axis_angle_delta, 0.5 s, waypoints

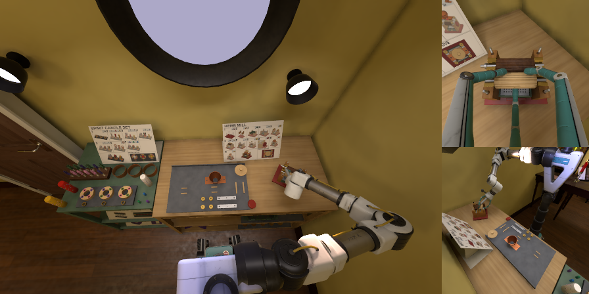R 478 -519 103, 56 -40 -73, -80 -50 -34, 47, tips 0 -29 199, 26 15 200, -27 16 202. Base. Camera 43 -18 1183, 54 -4 -84, -8 -100 -1

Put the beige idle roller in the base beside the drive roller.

position: 0.0 0.0 -0.1; gripper: 8.6; thumb: 0.0 -1.8 0.0; index: 1.7 0.9 0.0; middle: -1.5 0.8 -0.1
base: 0.0 0.0 0.0
